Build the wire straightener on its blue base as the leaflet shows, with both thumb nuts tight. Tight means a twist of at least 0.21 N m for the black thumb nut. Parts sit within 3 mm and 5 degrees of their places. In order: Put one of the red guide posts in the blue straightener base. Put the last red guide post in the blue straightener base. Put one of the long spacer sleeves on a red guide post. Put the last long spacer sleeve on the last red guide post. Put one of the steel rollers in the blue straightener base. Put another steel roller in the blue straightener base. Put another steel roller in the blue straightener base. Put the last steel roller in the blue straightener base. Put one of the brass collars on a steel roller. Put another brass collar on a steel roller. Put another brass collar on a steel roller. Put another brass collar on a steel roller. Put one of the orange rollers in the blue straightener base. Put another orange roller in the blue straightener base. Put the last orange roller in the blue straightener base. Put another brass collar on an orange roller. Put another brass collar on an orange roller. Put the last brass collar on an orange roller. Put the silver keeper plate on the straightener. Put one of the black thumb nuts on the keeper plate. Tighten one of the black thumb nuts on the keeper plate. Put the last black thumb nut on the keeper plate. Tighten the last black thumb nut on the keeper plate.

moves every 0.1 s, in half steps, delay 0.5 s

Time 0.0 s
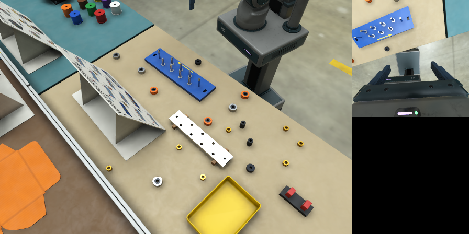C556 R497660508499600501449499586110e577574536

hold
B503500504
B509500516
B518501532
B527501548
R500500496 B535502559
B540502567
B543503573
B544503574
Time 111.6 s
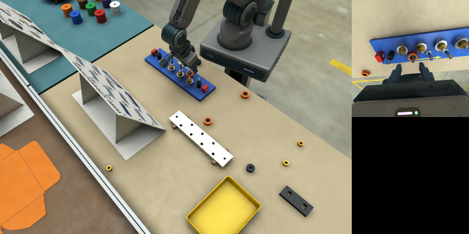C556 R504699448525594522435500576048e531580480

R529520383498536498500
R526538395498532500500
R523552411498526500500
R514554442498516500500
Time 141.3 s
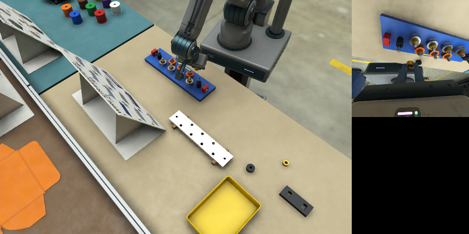C556 R507696450522587545410501543018e534582472

R496504502
hold
R500500500
hold
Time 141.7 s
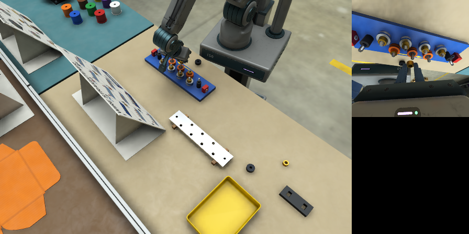C556 R494699462522586545410501543018e528584473

hold
R502502500
R502504500
R502508500
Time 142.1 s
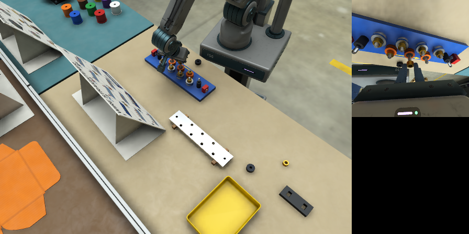C556 R493700463522587545410500543018e527584473

R500510500
R500514500
R500514500
R500510500
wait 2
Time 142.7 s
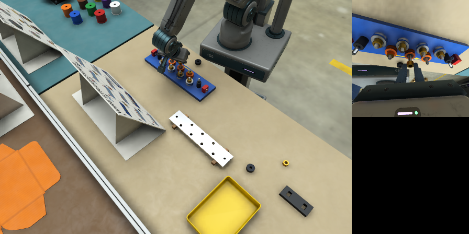C556 R493702463522587545410500543018e527585472

hold
R500512500
R500524500
R500522500
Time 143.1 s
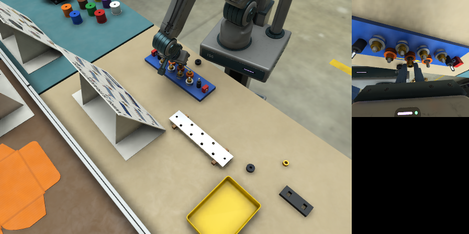C556 R493704463522587545410500543018e526586471

R500512500500500500515
R500506500500500502507
R500500500
R500478500
R502456496
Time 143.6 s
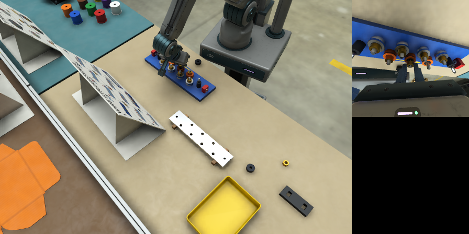C556 R493706463522587545410500543018e525587469

R506448479498504500500
R514450454500508498509
R529462423500514498500
R542472399500518500500
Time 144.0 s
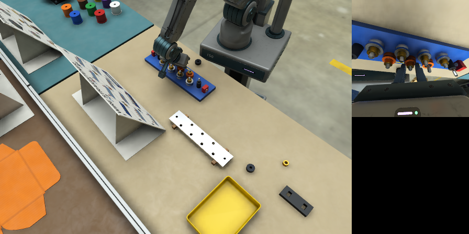C556 R493708463521586546410500543025e524587469

R554482390500520500500
R560488390502522500500
R564494389500522498500
R566496391500520498500
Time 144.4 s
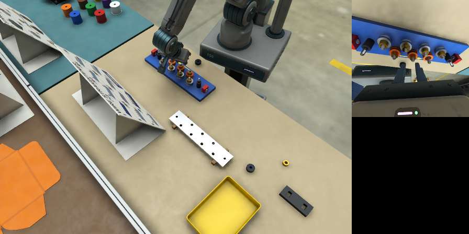C556 R494698458523587544411500546034e528584472

R568498395500520498500
R570500397500520500500
R574500398500520500500
R576500398498520500500
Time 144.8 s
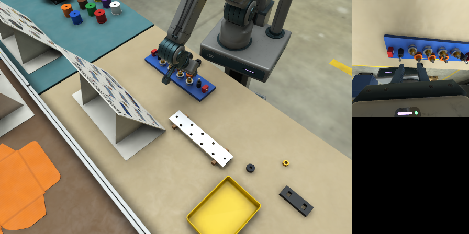C556 R505694436528587541418499558034e531586465

R577502400498522500500
R577504402500520498500
R581506404500520498500
R581508406500520500500
